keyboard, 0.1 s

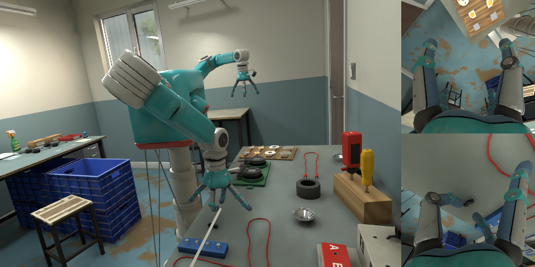R 6 392 682, -3 100 0, -41 -1 -91, 27, tips 0 -21 111, 92 0 112, 0 20 111, -96 0 109. L 239 134 1443, -1 100 0, -20 0 -98, 126, tips 0 73 123, 73 0 123, 0 -73 123, -73 0 123. Base. Camera 453, -3 23 97, 99 13 0

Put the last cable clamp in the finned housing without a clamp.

R> a6 f9 s2 e2
